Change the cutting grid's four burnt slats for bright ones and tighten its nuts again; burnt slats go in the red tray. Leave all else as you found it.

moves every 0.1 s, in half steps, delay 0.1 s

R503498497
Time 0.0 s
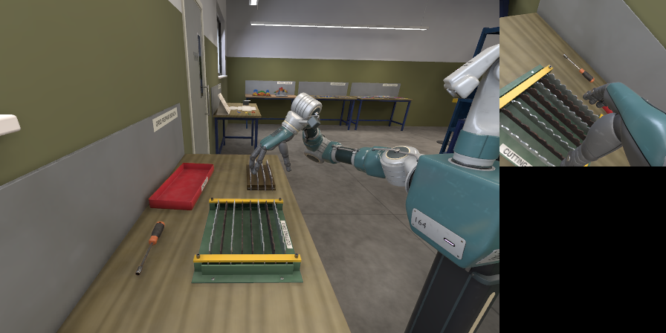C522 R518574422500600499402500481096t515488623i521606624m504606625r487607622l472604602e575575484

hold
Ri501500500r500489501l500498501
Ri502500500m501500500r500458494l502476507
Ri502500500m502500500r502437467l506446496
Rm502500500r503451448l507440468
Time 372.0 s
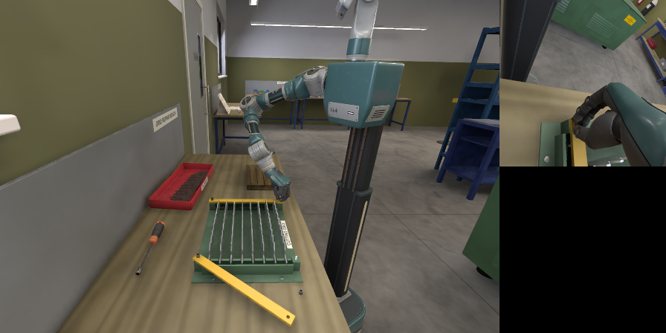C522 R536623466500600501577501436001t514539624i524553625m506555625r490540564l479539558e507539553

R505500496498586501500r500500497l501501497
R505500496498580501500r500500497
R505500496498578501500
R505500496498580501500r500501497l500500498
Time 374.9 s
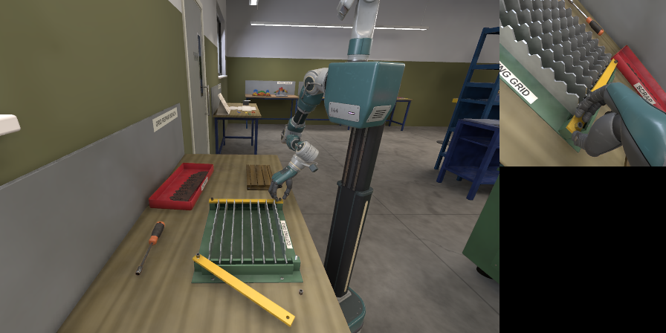C522 R535623466499600500408499461020t514529624i523564625m506565625r490541562l478540556e553575559

R504500499501394498500r500500502l500500503e390400560
R504498499499394498500t501500500r500500502l500500502
R502498499499394498500r500500502
R502500501501400498500r500500502l501499501
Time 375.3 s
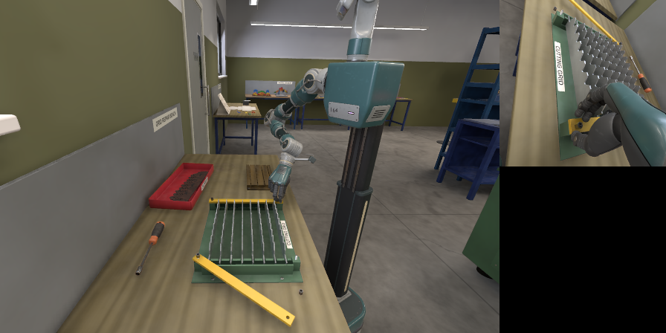C522 R536623465499600501464500407021t515529624i523565626m506565625r490541565l478540558e531555567

R502500499501408498500r500499501
R499498498499416496500r500499501
R499498498499422496500
R500498500499422498500
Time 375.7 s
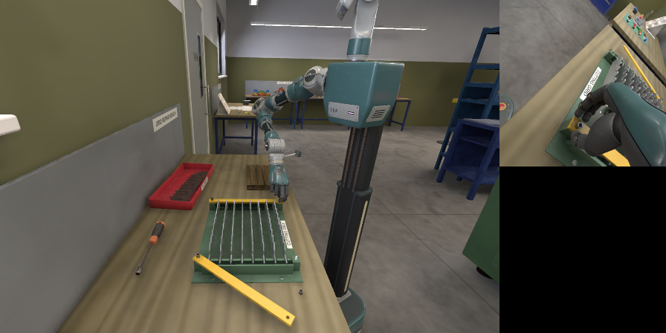C522 R536623465500600501527501404021t515529624i523565626m506565625r490540566l479539559e516543563

R502498499499420498500
R501500498499416498500
R503500497502406499500
R504498499502404499500
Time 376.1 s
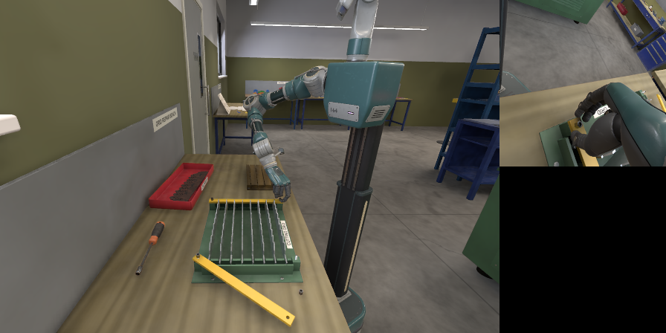C522 R536623466499600500584500446021t515529624i523565626m506565625r490540566l479539559e506541551

R504498499501414498500e467508431
R504498499501438498500
R502500499502470499500
hold
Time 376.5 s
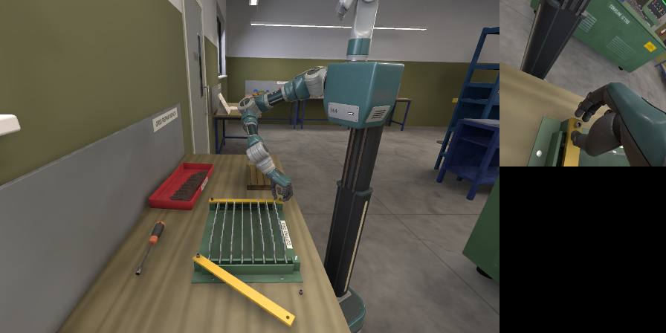C522 R536623466500600500598500480021t515529624i523565626m506565625r490540566l479539559e501542540

hold
hold
R503500497501482502500t500504500i500494500m500495500
R504500499500464500500
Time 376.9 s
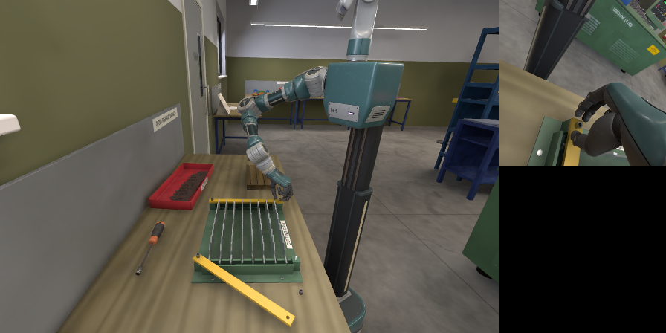C522 R537623466500600500599500486019t515529624i524563626m506564625r490540566l479539559e501542539

R501500498500458500500t500504500i500494499m500495500
R502500499500462500500t500503500i500494499m500495500
R502500499501476502500t500503500i500495500m500495500
Rt500503500i500496500m500495500
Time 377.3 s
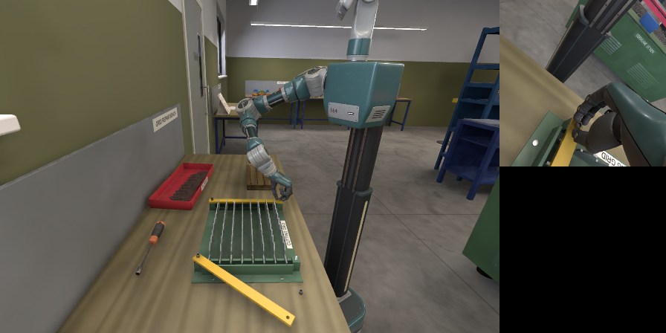C522 R536623466500600500599500512006t515535624i524555625m506556625r490540566l479539559e499543533

R502500499500502500500t500504500i500495500m500495500
R502500499500512500500t500504500m499500500
R502500499500540500500t500503499i499499499m500499499
R502502499500572500500t501508497i499497498m500496497r500501498l500500498e519490565
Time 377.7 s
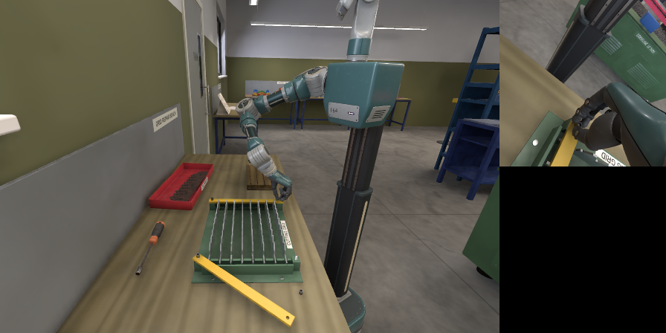C522 R536623466500600500600500499003t515536625i524553626m506555625r490540566l479539559e500543536

R504502501498596501500t501512496i498495497m500494497r500500497
R504500499499606502500t501509497r500500497l501500497
R504500499499602502500t502510497r500500497
R504500499498596501500t502511496i499495498m499494497r500500497l501501498e544496570
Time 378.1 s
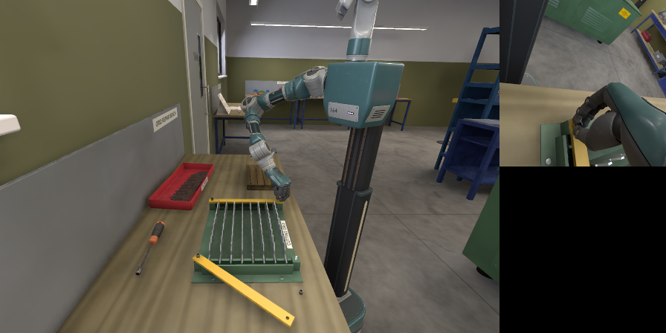C522 R536623466499600501573501432001t515537624i523552625m506554625r490540563l479539556e507540553

R504498499498588501500r500500497l500500498
R504498499498582501500t502512496i499494498m499493497r500500497l500500498e553518553
R505500496498578501500l500500498
R505500496499578502500r500501497l500501498
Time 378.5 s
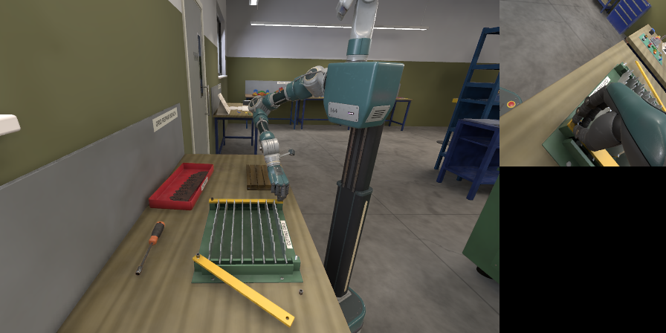C522 R536623466500600500519500402000t515538624i524552625m505553624r491540559l479539554e518544564

R505500496501584502500
R505500496499594502500
R505498496499604502500r499501499l500501499
R503498497499608502500
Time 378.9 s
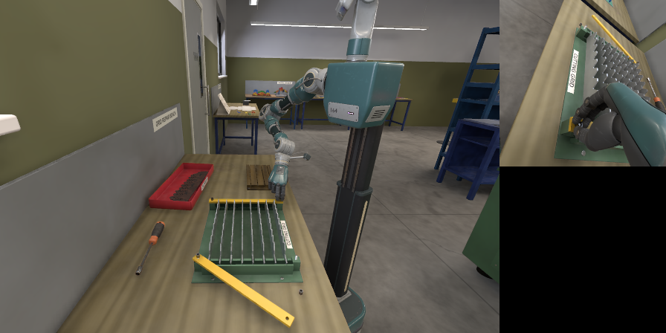C522 R536623466501600500443500418000t513538624i524550624m505554625r490541557l478541552e534558567

R503498495499604502500i499497499r499501499l500501499
R501498496499594502500t504512496i498496499r500501499
R499498496501568502500e565556460
R499500498502532501500
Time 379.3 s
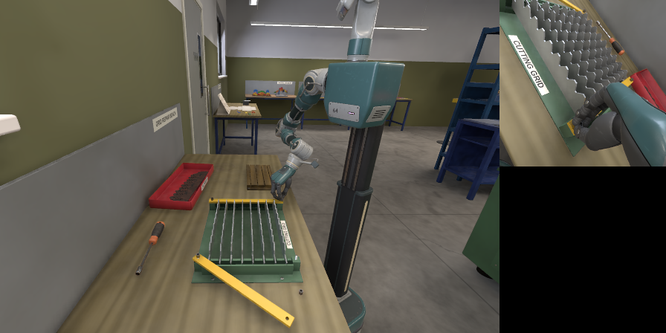C522 R536623466500600499408500460000t513539623i523548624m505555626r490542556l478542551e554574559

hold
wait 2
Ri500499499m501490495r500501500
hold
R499490498
